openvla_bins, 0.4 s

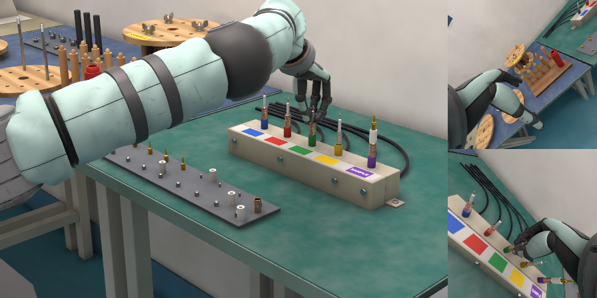R 150 -57 1286, 2 92 38, 75 -27 60, 4, tips 13 31 105, 20 47 106, 6 48 106. L -513 -296 1422, 2 93 38, -75 26 -61, 81, tips 13 10 103, 18 -89 104, 3 -90 105. Base. Camera 544, -2 -93 -38

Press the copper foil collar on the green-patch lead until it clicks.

127 132 128 128 128 128 11 128 128 128 128 128 128 128 128 128 128 128 128 128 128 128 255 128 128 128 128 128 128 128 128 128 128 128 128
